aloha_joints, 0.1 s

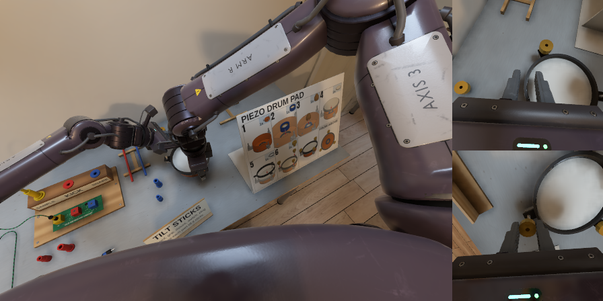R joints 116 -2 -124 103 -51 18 -85, 396 39 904, 0 0 -100, 99 13 0, 26. L joints 53 58 -69 105 -41 -5 -115, 536 113 894, 38 -59 -71, -84 -54 0, 24. Torso joints 729. Base. Camera 125 -8 1426, 53 -8 -85, -14 -99 0
[0.919, 1.015, -1.197, 1.840, -0.709, -0.090, -2.006, 0.21, 2.024, -0.029, -2.170, 1.796, -0.882, 0.310, -1.476, 0.24, 0.729, 0.000, 0.000, 0.000]

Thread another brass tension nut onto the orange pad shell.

[0.916, 1.013, -1.199, 1.836, -0.705, -0.090, -2.010, 0.21, 2.023, -0.030, -2.171, 1.795, -0.882, 0.309, -1.476, 0.19, 0.729, 0.000, 0.000, 0.000]
